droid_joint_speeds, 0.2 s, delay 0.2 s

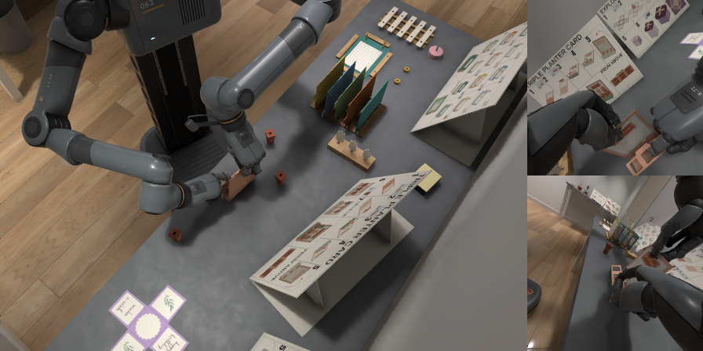R joints 29 50 -29 103 96 -72 -51, 520 -136 34, -5 17 -98, 5 98 17, 0, tips 35 77 95, 30 111 120, 6 40 64, -13 38 60. L joints 88 37 -76 92 -118 83 -96, 548 -45 141, -8 -1 -100, -98 -16 8, 0, tips 17 -41 123, 24 -55 124, 6 -54 124, -14 -43 56. Torso joints 656. Camera 1075 -305 1195, -40 24 -88, 52 85 0

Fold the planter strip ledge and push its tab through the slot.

[0.03, -0.03, -0.02, -0.06, -0.01, 0.00, -0.02, 1.00, 0.000, 0.000, 0.000, 0.000, 0.000, 0.000, 0.000, 0.000, 0.000, 0.000, 0.000, 0.000, 0.00, 0.00, 0.00, 0.00, 0.00, 0.00, 0.00, 1.00, 0.000, 0.000, 0.000, 0.000, 0.000, 0.000, 0.000, 0.000, 0.000, 0.000, 0.000, 0.000, 0.000]
